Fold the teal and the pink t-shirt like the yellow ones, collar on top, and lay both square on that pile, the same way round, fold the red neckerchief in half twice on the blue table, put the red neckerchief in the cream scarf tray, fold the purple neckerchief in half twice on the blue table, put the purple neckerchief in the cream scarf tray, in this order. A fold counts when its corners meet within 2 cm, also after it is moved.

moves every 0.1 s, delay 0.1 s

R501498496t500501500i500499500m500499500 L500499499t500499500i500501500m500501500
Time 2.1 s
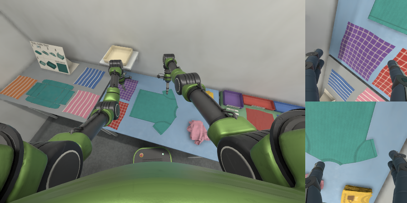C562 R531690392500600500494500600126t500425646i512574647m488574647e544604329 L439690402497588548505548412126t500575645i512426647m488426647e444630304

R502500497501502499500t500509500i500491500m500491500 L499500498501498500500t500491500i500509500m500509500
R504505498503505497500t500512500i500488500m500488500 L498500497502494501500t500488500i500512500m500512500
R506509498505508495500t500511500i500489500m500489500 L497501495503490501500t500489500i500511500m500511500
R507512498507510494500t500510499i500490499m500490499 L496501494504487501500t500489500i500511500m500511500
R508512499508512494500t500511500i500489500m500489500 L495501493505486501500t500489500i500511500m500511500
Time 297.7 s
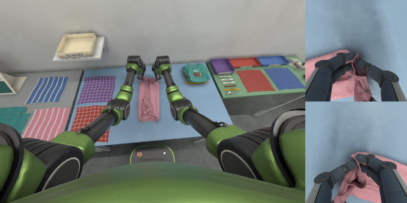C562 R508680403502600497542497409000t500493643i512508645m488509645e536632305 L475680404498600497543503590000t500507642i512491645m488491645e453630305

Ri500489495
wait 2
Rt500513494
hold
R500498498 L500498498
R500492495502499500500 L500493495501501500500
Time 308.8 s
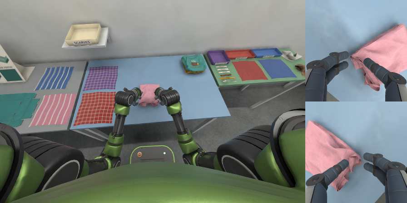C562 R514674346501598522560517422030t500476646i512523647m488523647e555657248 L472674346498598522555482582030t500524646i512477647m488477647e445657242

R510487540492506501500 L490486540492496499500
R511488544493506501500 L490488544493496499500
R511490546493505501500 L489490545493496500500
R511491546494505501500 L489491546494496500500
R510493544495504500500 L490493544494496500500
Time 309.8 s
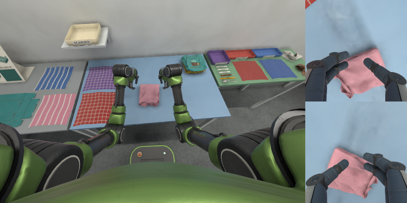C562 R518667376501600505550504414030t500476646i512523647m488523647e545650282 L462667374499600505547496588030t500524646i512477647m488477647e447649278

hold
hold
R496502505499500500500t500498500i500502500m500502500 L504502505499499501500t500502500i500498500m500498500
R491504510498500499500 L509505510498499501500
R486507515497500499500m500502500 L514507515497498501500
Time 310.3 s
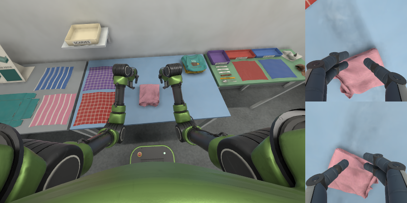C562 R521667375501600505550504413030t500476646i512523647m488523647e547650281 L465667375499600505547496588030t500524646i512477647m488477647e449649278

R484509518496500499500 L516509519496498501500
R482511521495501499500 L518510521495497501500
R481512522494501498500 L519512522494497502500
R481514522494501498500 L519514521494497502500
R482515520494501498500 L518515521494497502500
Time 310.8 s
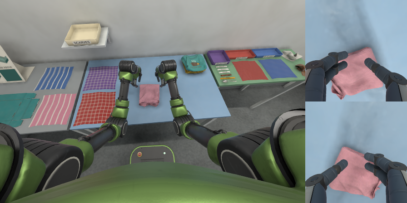C562 R515671382503600499549498413034t500474646i512525647m488525647e543645289 L471671382497600499544502590034t500526646i512475647m488475647e452645286

R485516517494501498500 L516516518494497501500
R487517514494501498500 L512517514494497501500
R491518509 L508518509496497501500
R495519505497501499500 L505519505497498501500
R498519501 L503519502
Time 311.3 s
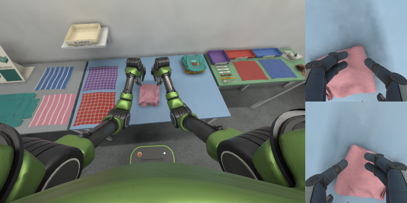C562 R506678390506599490548489413034t500474646i512525647m488525647e537639299 L474678389495599490540511591034t500526646i512475647m488475647e453639295

R500520500 L501519500
R500520499 L500519499
R500519499 L500519499
R500518498 L500518499
R500516499 L500517499
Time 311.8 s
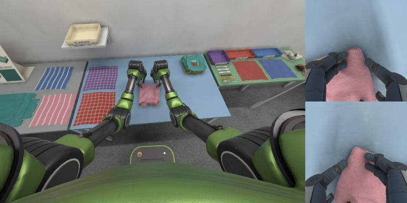C562 R505686390506599489548487413034t500474646i512525647m488525647e536639299 L474686390495599488539513591034t500526646i512475647m488475647e454639296

R500514499 L500515499
R500512499 L500513499
R500508499
hold
hold
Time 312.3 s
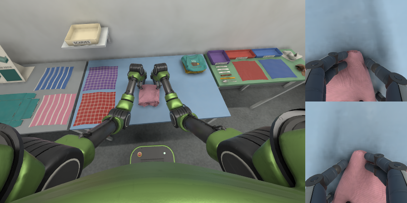C562 R508691390506599489547487413034t500474646i512525647m488525647e539640298 L477691389495599489540513591034t500526646i512475647m488475647e456639295

Rm500501500
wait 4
Rt500499499
Ri500501500
hold
hold
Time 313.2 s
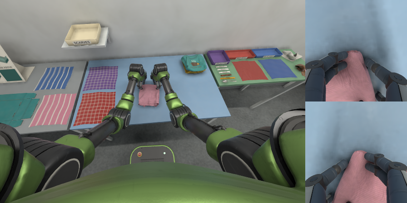C562 R508691390506599489547487413034t500474645i512525647m488525646e539640298 L477691390495599488540513591034t500526646i512475647m488475646e456639295

Rt500499501
Rt500503500i500497500m500497500
Rt500508498i500493498m500494498
Rt500511497i500490498m500491498
Rt500508498i500493498m500493499
Rt500502500i500497500m500496500
Rt500499501
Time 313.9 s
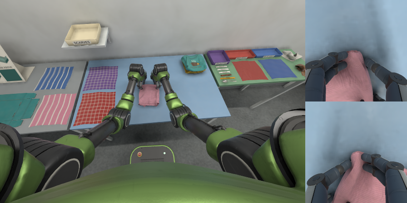C562 R508692390506599489547487413021t500481644i512518645m488520645e539640298 L477691390495599489540513591034t500526646i512475647m488475646e456639295

Rt500497501i500501501m500499501
Rt500498501m500500501
Rt500498501 Lt500498500i500502500m500502501
R501501499t500498501i500501501m500500501 L499501498t500494498i500504499m500504499
R501501498i500502501m500501501 L499501497t500487496i500510498m500509498
R501501497i500502501 Lt500480492i500516495m500516495
R502501497t500501501i500500501m500499501 L499501497t500480491i500517494m500518494
R502501496t500505499i500496499m500497500 L499501497t500484493i500514495m500516495
Rt500513496i500490497m500491498 L499500497t500490497i500510497m500511497
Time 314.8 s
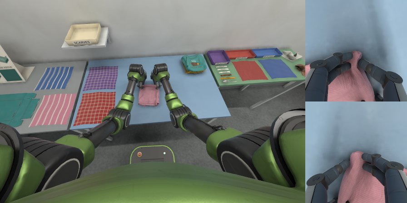C562 R508691390506599489547487413024t500479645i512520646m488519646e539640298 L477692389495599488540513591006t500509640i512487643m488486643e456639295

R502501496t500521491i500483494m500485495 L499500497i500510497
Rt500520491i500484494m500484494 L499500497t500490497i500511497m500510497
R502501497t500515493i500487495m500486495 L499500497t500489496i500512496m500511497
R502501497 L499500496t500488495m500512496
Ri500488496 Li500513495
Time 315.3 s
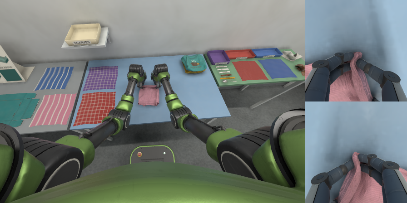C562 R509691389506599489547487413004t500490642i512511644m488512644e539640297 L477691388495599489540512591003t500508641i512488644m488488644e456640294

R502501497t500514494 L498501496t500487494m500513495
R502501496 L498501496
R502501496t500515493i500488495m500488495 L498501496
R502501496 L498501496i500514494
R502501496 L498501496
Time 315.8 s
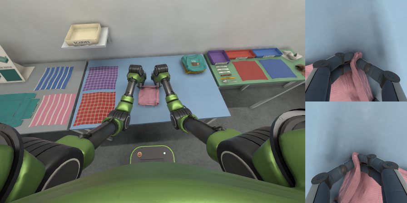C562 R509691388506599489547488413004t500489642i512510644m488511644e540641296 L476691387495599489540512591002t500508641i512488645m488489644e455640293

R502501496m500488496 L498501496
R502501496 L498501496
Ri500487495
Rm500488495
R502501498t500516493
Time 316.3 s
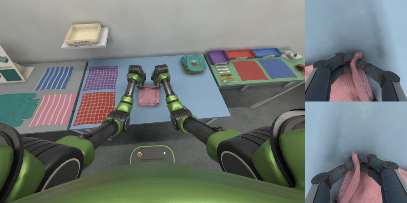C562 R509691387506599489547488413004t500489642i512510644m488511644e540642295 L476691387495599489540512591002t500508641i512489645m488489644e455641292

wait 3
R502498497501500500500m500487495 L499498497501500500500
R502495496 L499494496
R502490495502499501500 L499489495502501499500
R502485494503499502500t500517492 L499485494503501499500
R501481494504499502500 L499482494504501498500
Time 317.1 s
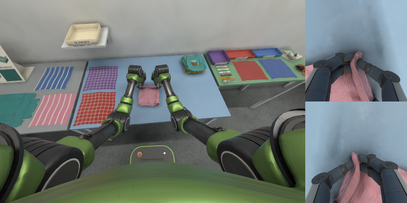C562 R507690387505599490548489413004t500489643i512510645m488510645e538642295 L473690386496599490540511591002t500508641i512489645m488489644e453642291

R501479494505499502500i500486494 L499479494505501498500
R501479494504499502500 L499478494505501498500
R501480493504499502500 L499479494504501498500
R501482494503499502500 L499482494503501499500
R501485495503500502500 L499485496503500499500
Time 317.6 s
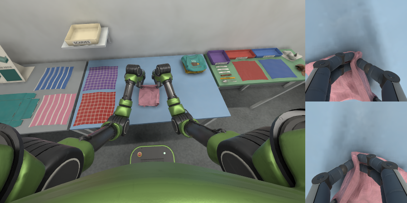C562 R510683384502600496549495413004t500489643i512510645m488510645e541645291 L476682384498600496542504591002t500508641i512489645m488489644e454644287

R501489497502500501500 L499489497
Lt500486494
hold
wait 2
Lt500486493
hold
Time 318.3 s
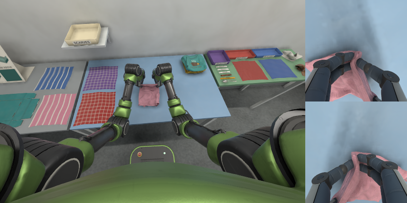C562 R510679384501600498549498413004t500489643i512509645m488510645e542645289 L476679383499600498541502591002t500508642i512489645m488488645e454645286

L499498498m500514494
R501495496501500500500 L499495496501501500500
R501491493502500500500 L499491493502501500500
R500486490503500500500 L500486490503501500500
R500482488503499500500 L500482488503501500500
R500479486504499500500 L500479486504501500500
R500476485504500500500 L500476485504502500500
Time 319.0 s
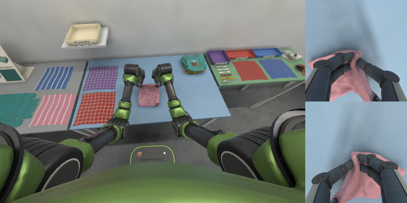C562 R507676382501600500550500413004t500489643i512509645m488510645e540647288 L474676381499600501542500591002t500508642i512489645m488489645e451646284

R500474484505500500500 L500474484504502500500
R499471484505500500500 L500471483505502500500
R499469483505499500500 L500469483505502500500
R499467483505499500500 L500467482506502501500
R499464484506499500500 L501464484506502501500
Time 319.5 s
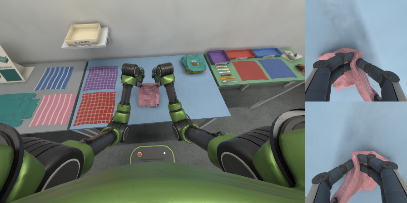C562 R509667376501600507550505413004t500489643i512509644m488510645e543649283 L476666375499600507545494589002t500508642i512489645m488489645e453648279

R499463485507498500500 L501463484507502501500
R500462485508497500500 L501462485507502501500
R500461486508497500500 L500461485508502501500
R500461487508497499500 L500461486508502501500
R499461488508497499500 L500461486508502501500
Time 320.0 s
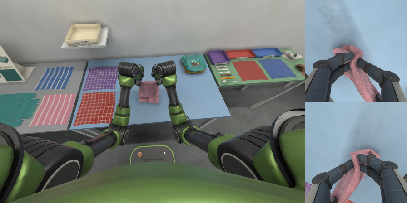C562 R509652371500599516552514416004t500489643i512509644m488510645e542650280 L477652370498599516547487587002t500508642i512489645m488489645e454649277

R499462489508496499500 L500462488508502501500m500513495
R500463490508496500500 L500463489507501501500
R500465491507496500500 L500465490507501501500
R500467492506497500500 L500467491506501501500i500514494
R500470493506497500500 L500470492506501500500
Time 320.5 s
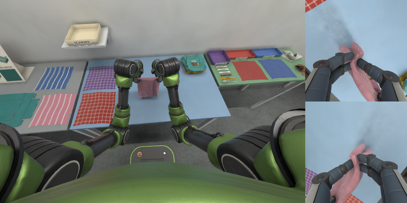C562 R509638367500596527556522420004t500489643i512509644m488510645e541649281 L477638366497596526549478584002t500508642i512489645m488489645e455649277

R500474494505498500500 L499474494505501500500
R500481496 L499481495t500485493
R500489497502499500500
L500495498
Li500514494m500513494
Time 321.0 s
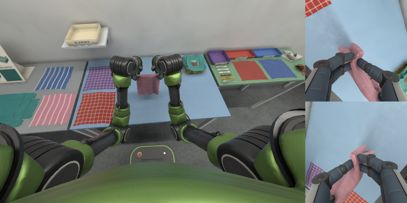C562 R509629366499595532558527423004t500489643i512509644m488510645e540648284 L477629364497595532550473582002t500508642i512489645m488489645e455648279

Lm500514494
hold
hold
hold
hold
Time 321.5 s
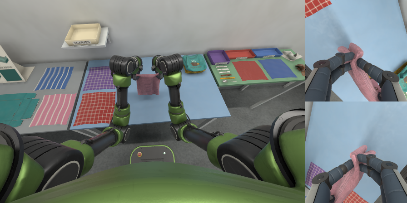C562 R509629365499594533558527423004t500489643i512509644m488510645e540648284 L477628364497595532550473582002t500508642i512489645m488489645e456648280

hold
R500499499 L500499499
R500494499e500494501 L500494499e500494500
R500485499e500485501 L500485499e500486500
R500475499e499476502 L500475499e500477501
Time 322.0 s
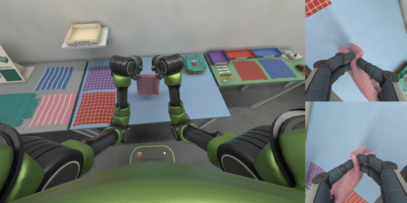C562 R509628365499595533558527423004t500489643i512509644m488510645e540648284 L477628364497595532550474582002t500508642i512489645m488489645e456648280

R500467499e499470504 L500467499e501471503
R500465499e499468504 L500465499e501469503
R500466499e499468503 L500466499e500469502
R501471499e501470500 L500472499e499471498
R501480499e502477497 L500480499e498477496
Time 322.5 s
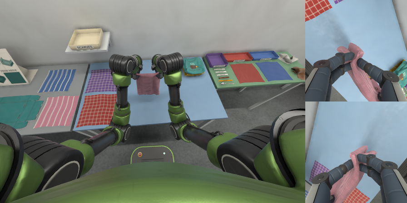C562 R506625365499595533559527424004t500489643i512509644m488510645e537645285 L474625364497595532550473582002t500508642i512489645m488489645e454645280

hold
hold
hold
hold
hold
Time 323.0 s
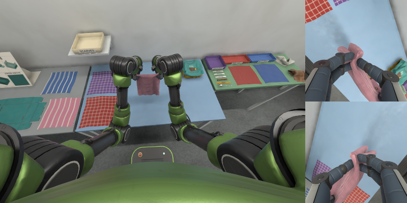C562 R509628366499595533558527423004t500489643i512509644m488510645e540647284 L477628365497595532550473582002t500508642i512489645m488489645e455647280

hold
hold
hold
B500499500
R500499499 B501494500
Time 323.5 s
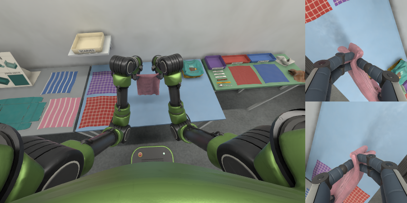C562 R509628366499595533558527423004t500489643i512509644m488510645e540647284 L477627364497595532550473582002t500508642i512489645m488489645e456647280

B503486501
B505477501
B507468501
B508459501
B510451502
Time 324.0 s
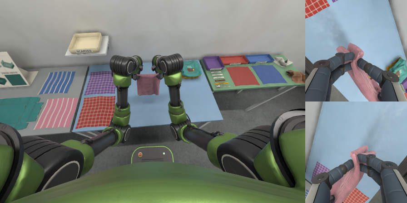C561 R508624369500594533558527423004t500489643i512509644m488510645e540643287 L476624368498595532551473582002t500508642i512489645m488489645e456643284

B511445503
B513440503
B513435503
B514431502
B515428503
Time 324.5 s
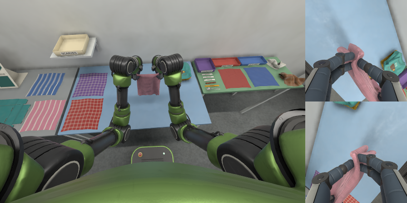C563 R510628365500594533558527423004t500489643i512509644m488510645e541647283 L478628364498595532550473582002t500508642i512489645m488489645e456647279

B515427503
B515427503
B515428503
L499499498 B515430503
B514434503
